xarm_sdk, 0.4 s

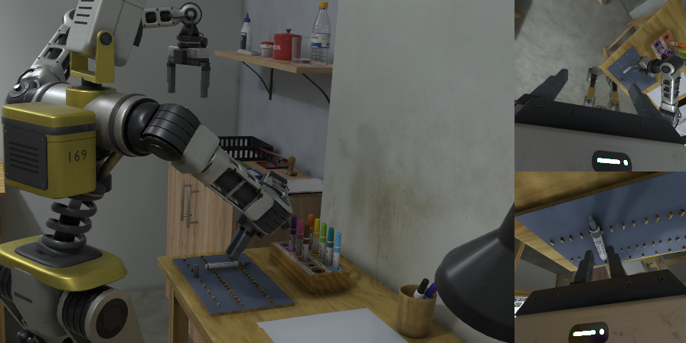R 423 -106 802, -43 27 -86, -53 -85 0, 25. L 487 129 1200, 0 0 -100, 0 -100 0, 110. Base. Camera -841 -1046 1400, 80 55 -23, 58 -81 6
right.set_servo_cartesian([423.0, -105.7, 801.8, -180.0, 30.3, -32.1])
right.set_gripper_position(197)
left.set_servo_cartesian([487.4, 128.8, 1199.9, 180.0, -0.1, 0.0])
left.set_gripper_position(850)
base.move(0.0, 0.0, 0.0)

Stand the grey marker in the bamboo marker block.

right.set_servo_cartesian([423.3, -106.9, 797.5, -180.0, 30.1, -32.2])
left.set_servo_cartesian([487.4, 128.8, 1199.8, 180.0, 0.0, 0.0])
